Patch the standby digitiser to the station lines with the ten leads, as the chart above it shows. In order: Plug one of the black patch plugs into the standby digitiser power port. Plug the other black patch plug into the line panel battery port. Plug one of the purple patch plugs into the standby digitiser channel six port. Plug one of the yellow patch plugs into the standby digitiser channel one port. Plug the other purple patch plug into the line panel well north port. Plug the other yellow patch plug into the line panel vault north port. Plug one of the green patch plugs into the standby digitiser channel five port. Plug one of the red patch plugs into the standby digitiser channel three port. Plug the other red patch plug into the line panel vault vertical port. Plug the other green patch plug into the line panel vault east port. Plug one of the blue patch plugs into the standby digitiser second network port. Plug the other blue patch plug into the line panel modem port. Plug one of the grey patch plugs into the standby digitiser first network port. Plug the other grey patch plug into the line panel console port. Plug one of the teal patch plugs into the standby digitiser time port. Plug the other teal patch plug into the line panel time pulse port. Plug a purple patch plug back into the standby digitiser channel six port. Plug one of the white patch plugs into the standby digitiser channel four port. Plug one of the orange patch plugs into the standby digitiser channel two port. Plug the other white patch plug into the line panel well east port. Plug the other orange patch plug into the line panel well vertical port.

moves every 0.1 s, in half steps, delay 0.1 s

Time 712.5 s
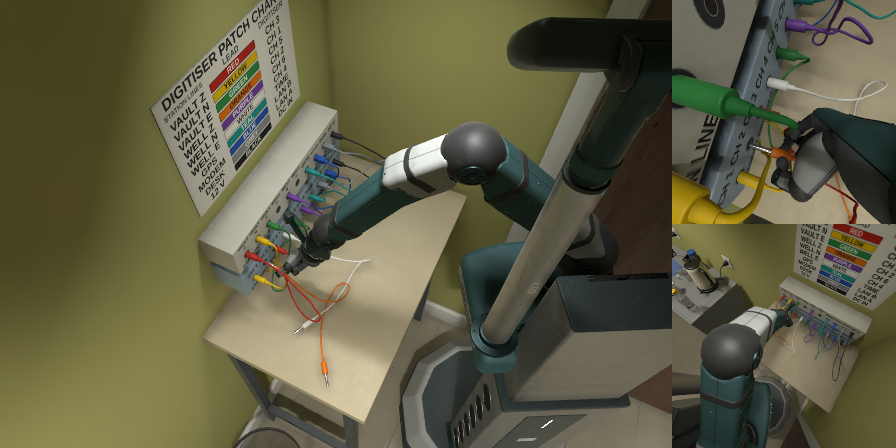C555 R457762390422554468532578554001t516535606i519556608m506545563e549647378

R491498504
R491496502499502502500
R493498502
hold
hold
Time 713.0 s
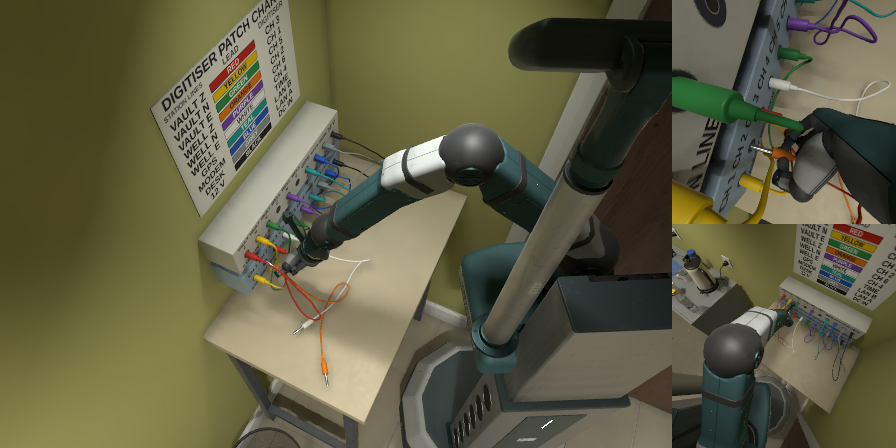C555 R456762391422554469533578553001t515535606i519557608m506545563e548648378

R501496496500498500500
R510496492
R515498489
R518500488500498500500
R512500493
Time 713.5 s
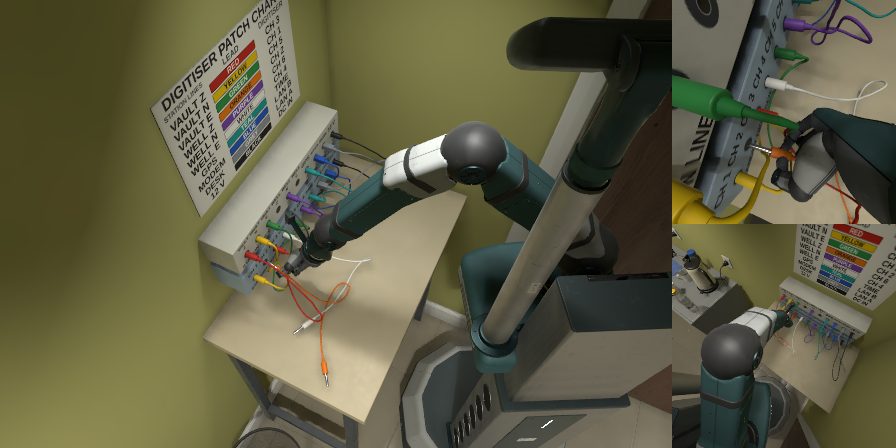C555 R458762390422554469532578554001t516535606i519556608m506545563e549646378

hold
hold
hold
hold
R500498500
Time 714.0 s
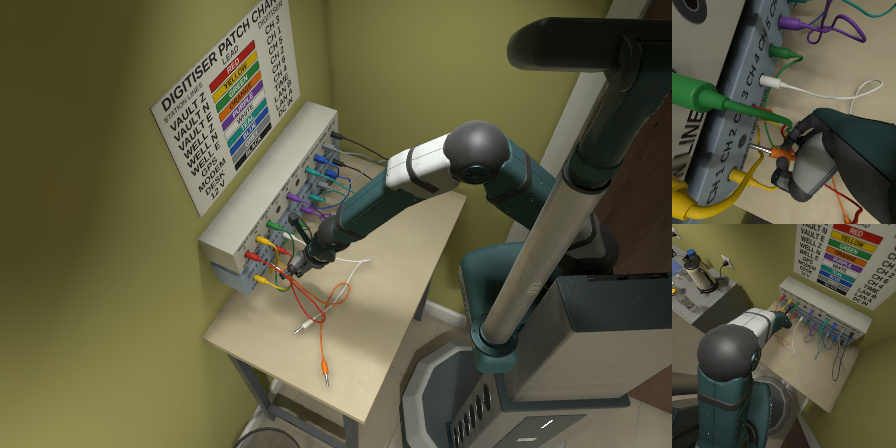C555 R459762389422554468532578554001t516535606i519556608m506545563e550646378

hold
hold
R501500498
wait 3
R494488507499502504500
R489480512500506508500
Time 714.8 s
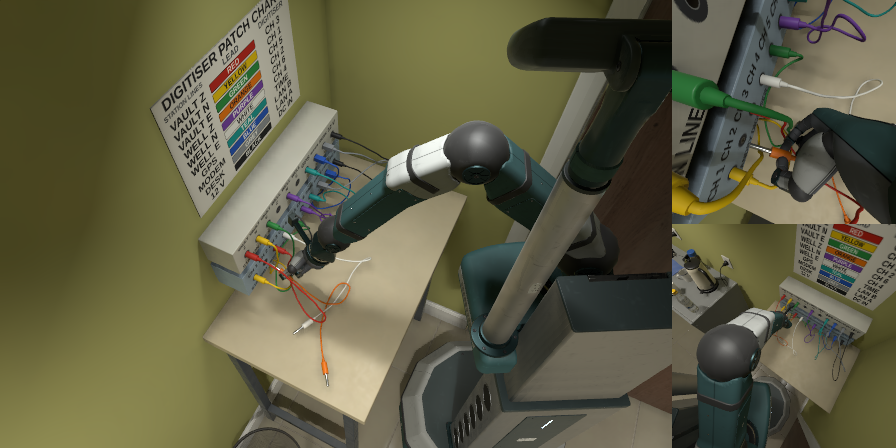C555 R459762388422554468532578554001t516535606i519556608m506545563e550646377

R489484512
R492494508
R493500504
R493500504
hold
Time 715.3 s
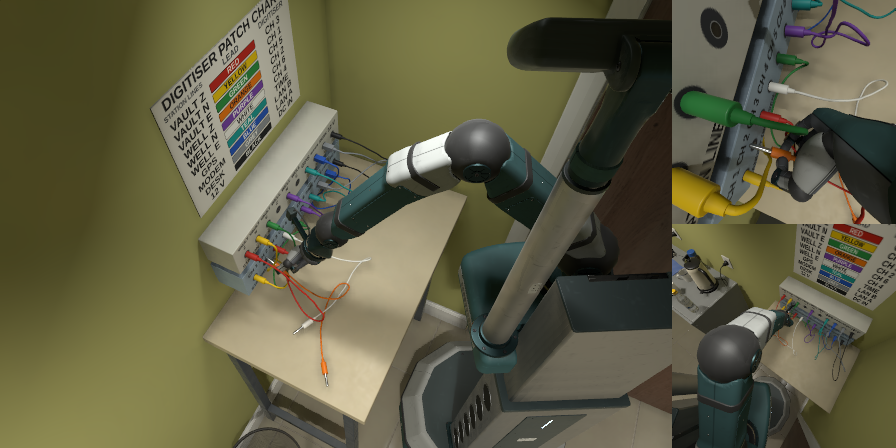C555 R456759391419551470530579553001t516535606i519556608m506545563e550645378

hold
hold
R505498497
R510498494
R509496496
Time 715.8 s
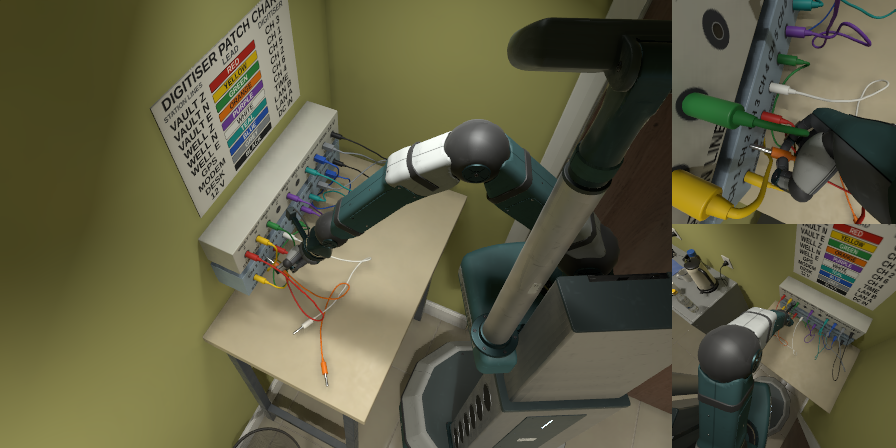C555 R457759391419551470530579553001t516535606i519556608m506545563e551645378

R502494501502498501500
R495496505
R492498506
R492498506
R492498506
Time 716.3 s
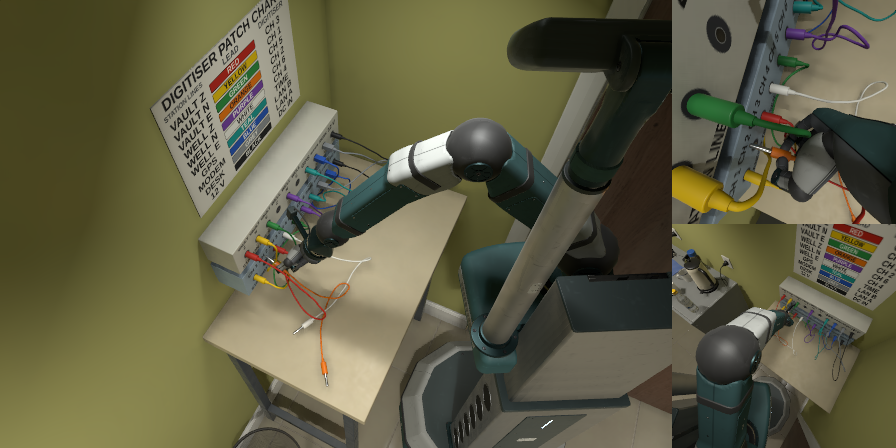C555 R456758391419551470530579554001t516535606i519556608m506545563e551645378

hold
hold
hold
hold
R493500502496510509500
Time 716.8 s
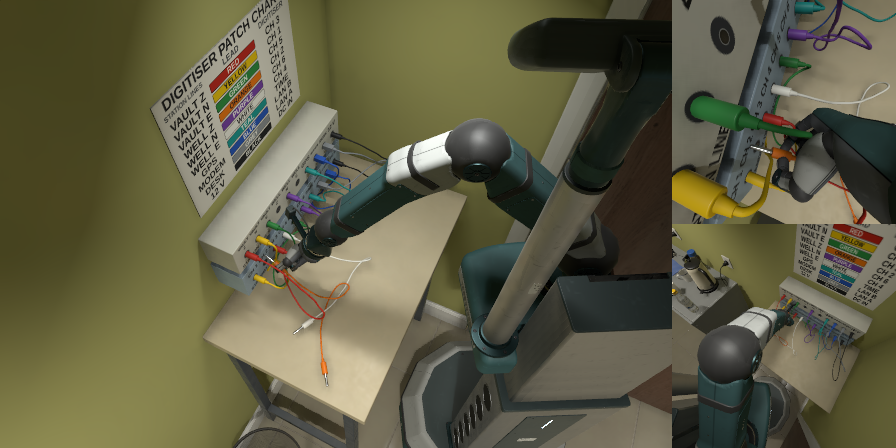C555 R456758392419551470530579554001t515535606i519557608m506545563e550645378

R491500502491520518500
R492500500488522522500
R492502500488522524500
R492504500486522523500
R494504500484522523500
